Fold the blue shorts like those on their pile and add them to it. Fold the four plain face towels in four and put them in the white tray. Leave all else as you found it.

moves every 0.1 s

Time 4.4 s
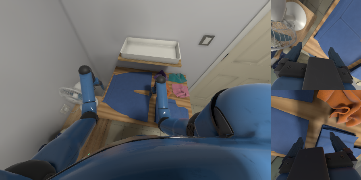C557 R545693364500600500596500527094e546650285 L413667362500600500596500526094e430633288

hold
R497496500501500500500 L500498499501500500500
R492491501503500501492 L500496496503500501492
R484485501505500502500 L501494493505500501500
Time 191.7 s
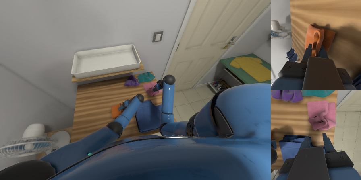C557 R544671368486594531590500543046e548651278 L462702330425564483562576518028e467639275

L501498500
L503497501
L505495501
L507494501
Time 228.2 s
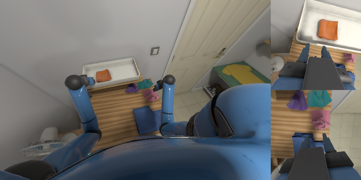C557 R544671368486594531590500543046e548651278 L414631353483577562596500527043e435646266

L492505474502500501503
L494505481
L496504487
L498502493
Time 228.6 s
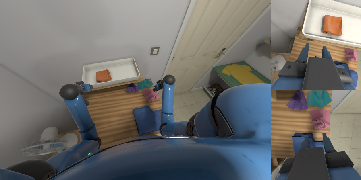C557 R544671368486594531590500543046e548651278 L411633344483575563596500526046e436649257

hold
hold
hold
hold
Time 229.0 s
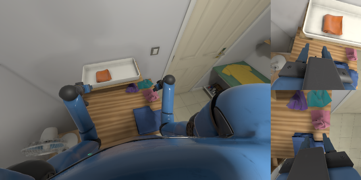C557 R544671368486594531590500543046e548651278 L411633343483576563596500526046e436649257

B500498500
B500492500
B501483500
B501473500
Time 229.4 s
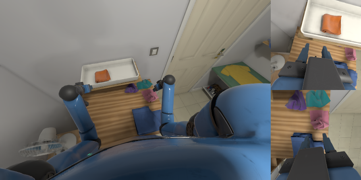C557 R545671368486594531590499543046e549651278 L412633344483576563596499526046e437649257

B502465500
B502458500
B502452500
B502448500
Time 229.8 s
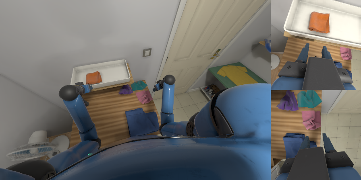C557 R544671368486594531590499543046e545651277 L411633343483576563596500526046e433649256

B503446500
B503444500
B502443500
B502445500
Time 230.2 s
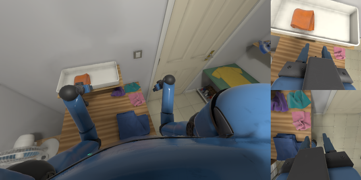C557 R545671368486594531590499543046e545651277 L411633343483576563596500527046e433649256

B502447500
B502452500
B502458500
B502466500
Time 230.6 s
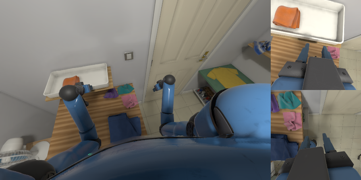C557 R544671368485594531590500543046e545651277 L411633343482576563596500527046e433649256

B501473500
B501481500
B501491500
hold
